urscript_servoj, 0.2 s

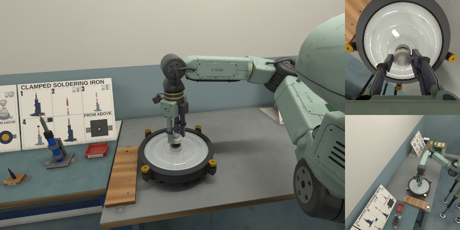R joints 24 108 -76 112 -68 96 45, 569 253 130, 0 0 -100, 74 -67 0, 45. Torso joints 589. Base. Camera 51 324 493, 88 -11 -47, -14 -99 -4
servoj([0.4105, 1.8869, -1.3207, 1.9631, -1.1844, 1.6711, 0.7776])
rq_move(159)
set_torso([0.589])
set_base([0.000, 0.000, 0.0000])

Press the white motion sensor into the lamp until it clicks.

servoj([0.4110, 1.8821, -1.3275, 1.9682, -1.1910, 1.6652, 0.7791])
rq_move(181)
set_base([0.000, 0.000, 0.0001])
